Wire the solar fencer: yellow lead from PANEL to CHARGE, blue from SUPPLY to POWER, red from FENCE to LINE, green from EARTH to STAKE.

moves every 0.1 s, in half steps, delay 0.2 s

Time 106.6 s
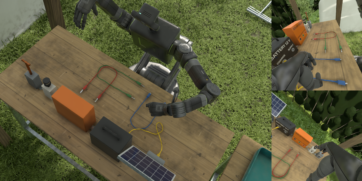C559 R458767516500600500444500417096t515488623i521606624m504606625r487607622l472604602e461781582 L551856441509593537598498482015t517474607i517432607m506456574r490460566l479461560e626842460

L538538538501544502500
L533536534501534502500
L524528527501524502500
L515516517500514500500
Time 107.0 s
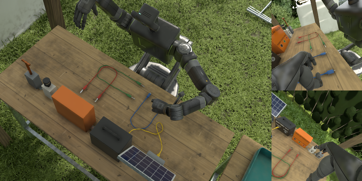C559 R458767516500600500444500417096t515488623i521606624m504606625r487607622l472604602e461781582 L559864448519593532586500449015t517474607i517432607m506456574r490460566l479461560e627846460

hold
hold
hold
hold
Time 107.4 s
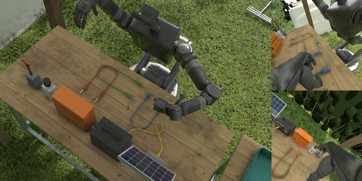C559 R458767516500600500444500417096t515488623i521606624m504606625r487607622l472604602e461781582 L562867451522593530581500441015t517474607i517432607m506456574r490460566l479461560e629848460

hold
L497498502
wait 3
L501504506
L503514512
L506528517
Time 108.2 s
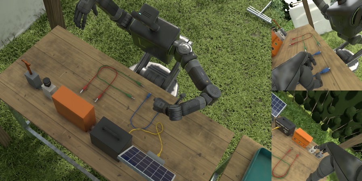C559 R458767516500600500444500417096t515488623i521606624m504606625r487607622l472604602e461781582 L562867451522593530581500441015t517474607i517432607m506456574r490460566l479461560e629848460

L508538521500498500500
L511544521
L511544521
L508534516
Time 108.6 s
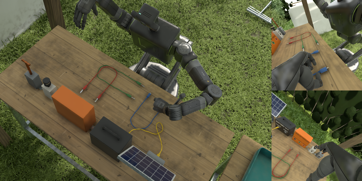C559 R458767516500600500444500417096t515488623i521606624m504606625r487607622l472604602e461781582 L563873453522593530581500442015t517474607i517432607m506456574r490460566l479461560e632850462

L505522511
L501510506
L500502504
hold
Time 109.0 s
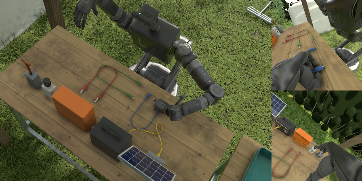C559 R458767516500600500444500417096t515488623i521606624m504606625r487607622l472604602e461781582 L565881456522593531582500442015t517474607i517432607m506456574r490460566l479461560e636853464

hold
L503496501t501495500i501505500
L506494501
Li500505500
Li500505500
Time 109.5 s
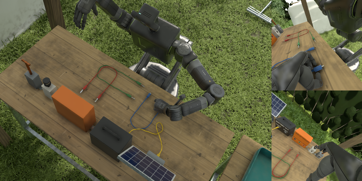C559 R458767516500600500444500417096t515488623i521606624m504606625r487607622l472604602e461781582 L565881456522593531582500442014t517474607i517433608m506456574r490460566l479461560e636852464

Lt500499500i500505501
Lt500498500i501505500
Lt500497500i501505500
Li500501500
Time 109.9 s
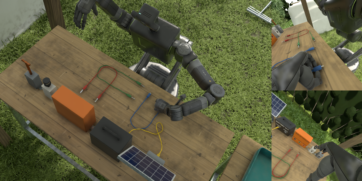C559 R458767516500600500444500417096t515488623i521606624m504606625r487607622l472604602e461781582 L566880456522593531582500442006t518469607i518440608m506456574r490460566l479461560e637852464

Lt501492495i502509495m500500499r500500499l500499499
L499496503t502483489i504517488m500500497r500500497l500500497
L499484503t503476484i505523482l501500497e496490498
L499468503t503477486i505521484m500500497r500500497l501500497e492484495
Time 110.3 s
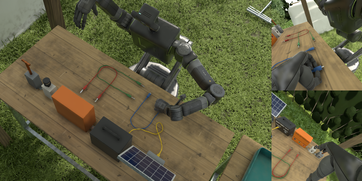C559 R458767516500600500444500417096t515488623i521606624m504606625r487607622l472604602e461781582 L566880456522593531582500442003t518467607i519442608m506456574r490460566l479461560e637852464

L496446500499494498500t503476485i506523483m500500497r500500497l501499497
L488432496499484498500m500500497
L474436488499464498500m500500497r500500497l500500498
L462452481498448497500m500500497r499500497l500500498
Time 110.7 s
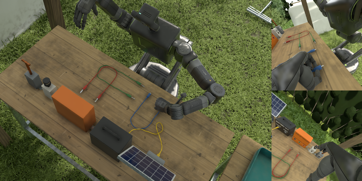C559 R458767516500600500444500417096t515488623i521606624m504606625r487607622l472604602e461781582 L565875456522593531582500443001t519466606i518443608m506456570r491460562l479461556e636850464

L458470477498438497500
L456484478498438497500m500500497r500499498l500499498
L456490478499436498500
L456492478499436498500e511488507
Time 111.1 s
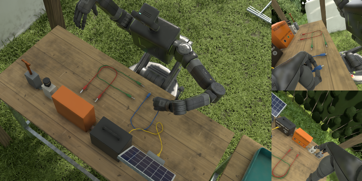C559 R458767516500600500444500417096t515488623i521606624m504606625r487607622l472604602e461781582 L558865453513593535596497472001t519466606i518443608m507456566r490460559l479460553e636847464

L456494478501436497500m500499498r499499499l500499499
L456494478500436496500
L457494480500438496500
L457492480501436497500r500499499
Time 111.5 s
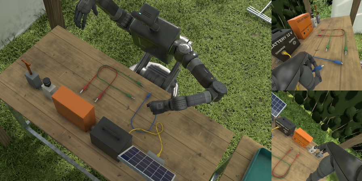C559 R458767516500600500444500417096t515488623i521606624m504606625r487607622l472604602e461781582 L548864447496592538597495522002t519466606i518443608m507456563r490459557l478459552e638845465

L457492480501436497500
L457492480501436497500
L455492481501438497500e470480486
L453494482502436499500e464476484
